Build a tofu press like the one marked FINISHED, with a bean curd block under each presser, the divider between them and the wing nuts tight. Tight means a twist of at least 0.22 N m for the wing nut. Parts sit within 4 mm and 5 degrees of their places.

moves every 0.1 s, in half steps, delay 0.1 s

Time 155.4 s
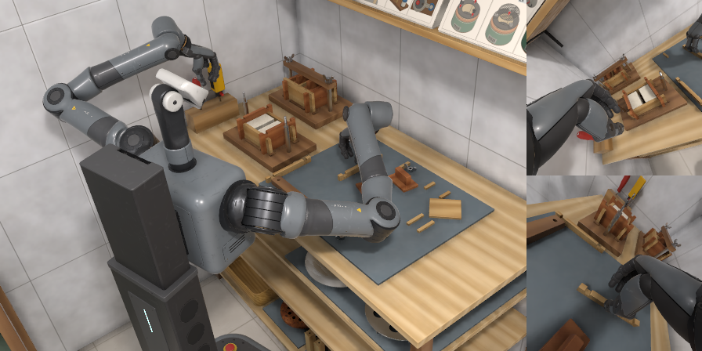C537 R536774626500600499447501585025t517526623i525568625m506568625r487540567e540749522 L431714667500600499428500431019t516471624i525435624m506435625r487460567e334695618

R501540498
R501536498
R501526498
R501516498
hold
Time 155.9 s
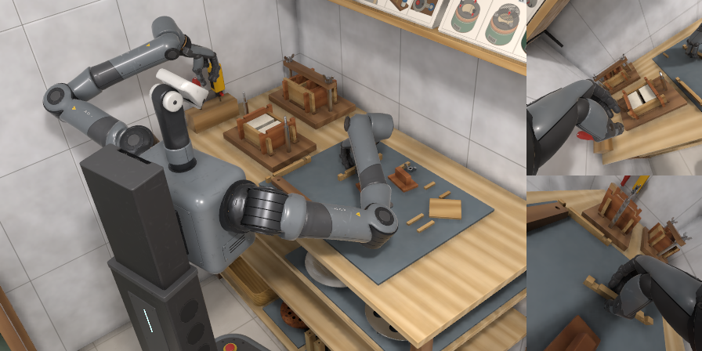C537 R537784625499600499447501585025t517526623i525568625m506568625r487540567e539752521 L431714667500600499428500431019t516471624i525435624m506435625r487460567e334695618

hold
Rt500503500i500497500m500497500
Rt500505500i500495500m500495500
Rm500495500
Rt500504500i500495500m500495500
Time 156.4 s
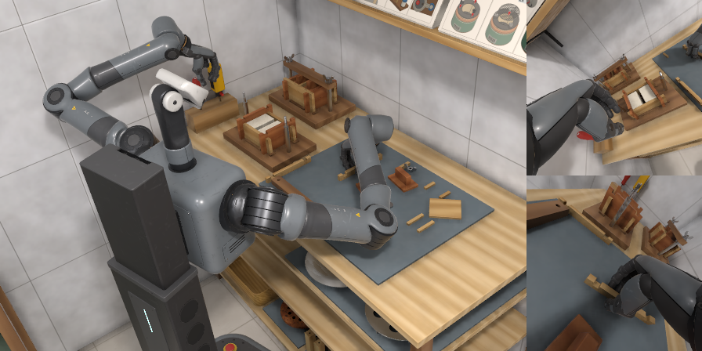C537 R537784625499600499447501585018t517529623i525564625m506564625r487540567e538753521 L431714667500600499428500431019t516471624i525435624m506435625r487460567e334695617

Rt500504500i500495500m500495500
Rt500504500i500495500m500495500
Rt500504500i499495500m500495500
Rt500499500m500500499
Rt501507498i500497499m500497498r500500499
